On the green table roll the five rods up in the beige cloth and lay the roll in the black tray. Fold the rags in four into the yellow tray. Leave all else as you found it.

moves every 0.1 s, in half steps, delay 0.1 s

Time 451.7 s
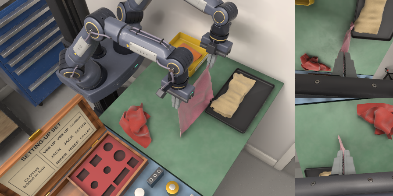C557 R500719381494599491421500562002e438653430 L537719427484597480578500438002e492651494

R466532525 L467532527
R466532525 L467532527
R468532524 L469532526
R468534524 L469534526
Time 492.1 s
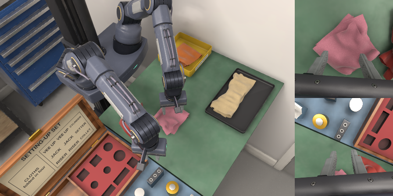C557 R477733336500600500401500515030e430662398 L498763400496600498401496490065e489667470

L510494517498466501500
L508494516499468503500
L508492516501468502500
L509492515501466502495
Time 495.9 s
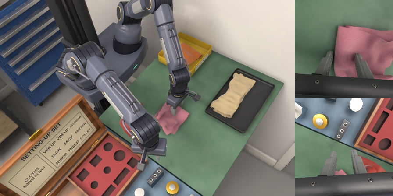C557 R477733336500600500401500515030e430662398 L503775410494599492438490422045e489665471

L497504499498502501495
hold
hold
L496502498498500501500
L496502498498500501493
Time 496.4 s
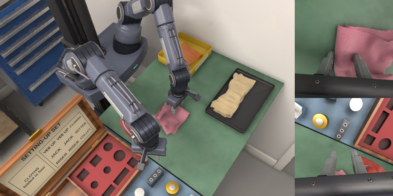C557 R477733336500600500401500515030e430663398 L503775410494600492438490422041e490665471

hold
hold
hold
L497502499498500501496
hold
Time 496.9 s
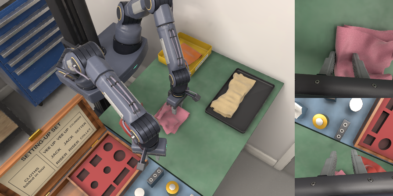C557 R477733336500600500401500515030e430663398 L503775409494600492438490422031e489665471

hold
hold
L498502501498500501495
hold
hold
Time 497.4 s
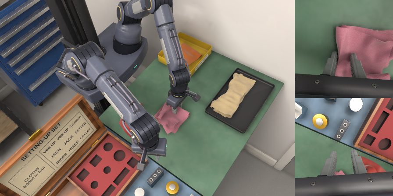C557 R477733336500600500401500515030e430663398 L503775409494599492438490422026e490665471

hold
L498502501500500500495
hold
hold
hold
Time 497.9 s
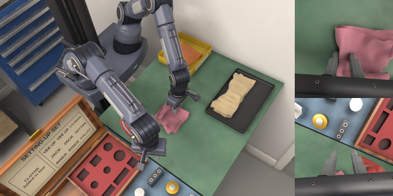C557 R477733336500600500401500515030e430662398 L503775409494599492438489422022e490666471

L499502503500500500495
hold
hold
hold
L498502504500500500494
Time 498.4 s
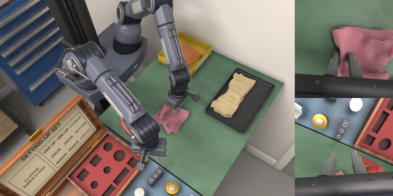C557 R477733336500600500401500515030e430662398 L503775409493599491438489422018e490665471

hold
hold
L500502504
L500502504502500499496
L500502504500500500504
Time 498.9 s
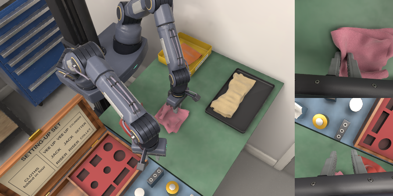C557 R477733336500600500401500515030e430662398 L503775409493599491438489422011e490665472

L499502503500500500508
hold
hold
L499504505502500499490
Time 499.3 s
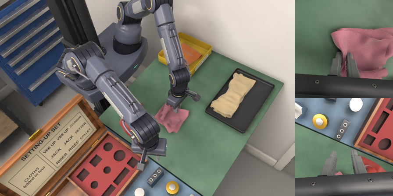C557 R477733336500600500401500515030e430662398 L503775409493599491438489422010e490665472

L499504505502500499504
hold
hold
hold
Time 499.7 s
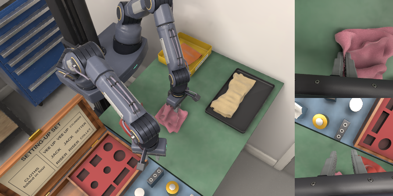C557 R477733336500600500401500515030e430662398 L503775409494599491438489422005e490665471

L499502503501500502495
hold
hold
hold
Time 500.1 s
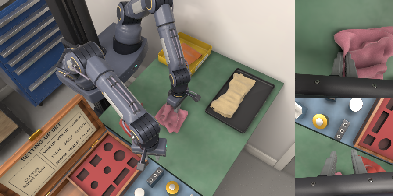C557 R477733336500600500401500515030e430662398 L503775409493599492438489422004e490666471

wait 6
L499502503500500500510
L499502503500500500505
L499502503500500500508
hold
hold
hold
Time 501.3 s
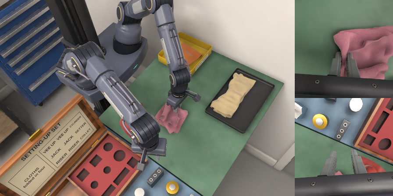C557 R477733336500600500401500515030e430662398 L503775409493599491438489422011e490666471

L498502504502500499506
hold
hold
hold
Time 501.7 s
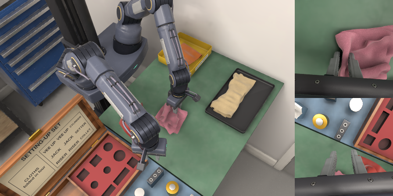C557 R477733336500600500401500515030e430662398 L503775409493599492438489422017e490666471

L499502503500500500505
hold
hold
hold
L499502503500500500506
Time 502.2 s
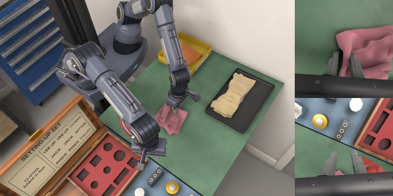C557 R477733336500600500401500515030e430662398 L503775409493599492438489422022e490666471

hold
L500502504
hold
L500502504500500500506
hold
